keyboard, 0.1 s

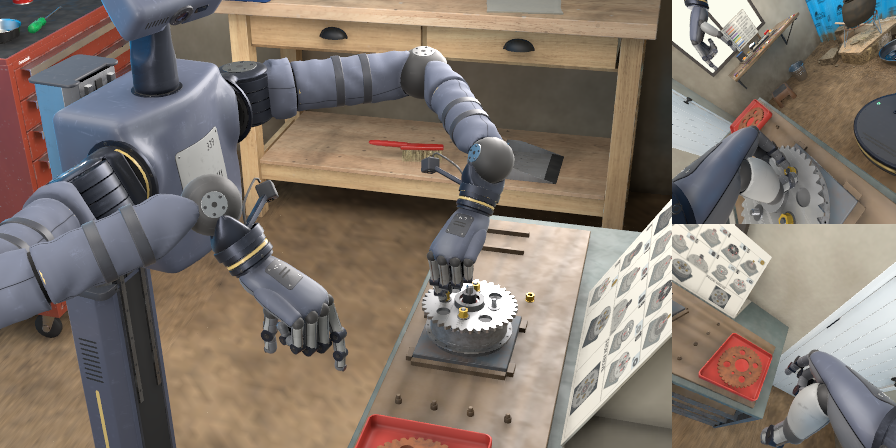R -65 725 1003, 0 100 0, 91 0 -42, 56, tips 15 -1 125, 15 95 126, 6 44 74, -10 40 65, -22 39 59. L 146 860 1346, 0 100 0, 59 1 81, 0, tips 20 -36 124, 16 -58 125, 7 -44 64, -10 -40 57, -21 -41 52. Base. Camera 1826, -2 48 88, 100 4 0

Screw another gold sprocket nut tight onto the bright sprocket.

L> r2 thumb 0 5 1 index -1 -6 2
